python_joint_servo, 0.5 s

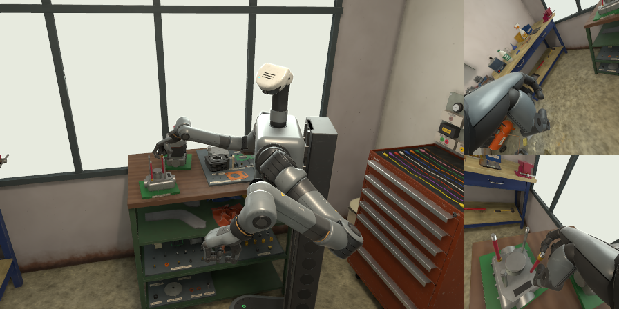R joints 12 45 -5 107 34 -76 53, 604 -367 145, 8 29 -95, 88 -46 -7, 11, tips 17 27 108, 26 66 109, 6 43 75, -13 40 67. L joints -48 37 78 138 99 -92 -19, 221 510 284, 0 0 -100, -98 19 0, 10, tips 18 -28 107, 26 -65 109, 6 -44 75, -13 -40 67. Torso joints 725. Camera 156 1247 957, 5 -90 -43, -100 -6 2
right.servo_j([0.210, 0.783, -0.090, 1.865, 0.592, -1.319, 0.930])
right.gripper.move(0.011)
right.move_thumb(0.017, 0.027, 0.108)
right.move_index(0.026, 0.066, 0.109)
right.move_middle(0.006, 0.043, 0.075)
right.move_ring(-0.013, 0.040, 0.067)
left.servo_j([-0.837, 0.651, 1.356, 2.415, 1.723, -1.607, -0.339])
left.gripper.move(0.010)
left.move_thumb(0.018, -0.028, 0.107)
left.move_index(0.026, -0.065, 0.109)
left.move_middle(0.006, -0.044, 0.075)
left.move_ring(-0.013, -0.040, 0.067)
torso.move(0.725)

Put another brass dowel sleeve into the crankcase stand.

right.servo_j([0.221, 0.789, -0.083, 1.886, 0.600, -1.349, 0.938])
right.gripper.move(0.005)
right.move_thumb(0.018, 0.032, 0.106)
right.move_index(0.025, 0.059, 0.107)
right.move_middle(0.006, 0.043, 0.073)
right.move_ring(-0.013, 0.040, 0.066)
left.move_thumb(0.018, -0.028, 0.108)
left.move_index(0.025, -0.065, 0.109)
left.move_middle(0.006, -0.044, 0.074)
